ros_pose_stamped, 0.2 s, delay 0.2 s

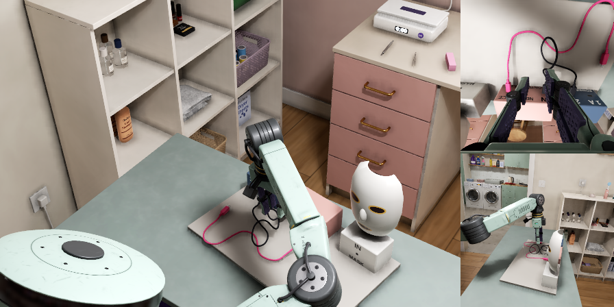R 781 54 947, 14 -2 -99, 16 99 0, 26. Base. Camera -252 -547 2091, 64 45 -63, 54 -84 -4
pose: {position: {x: 0.7811, y: 0.0535, z: 0.9473}, orientation: {x: 0.078, y: 0.994, z: -0.005, w: 0.073}}
gripper: {position: 0.0260}
base: {forward: 0.0000, left: 0.0000, turn_left: 0.000}

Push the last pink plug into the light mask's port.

pose: {position: {x: 0.7694, y: 0.1694, z: 0.9363}, orientation: {x: 0.037, y: 0.992, z: -0.002, w: 0.122}}
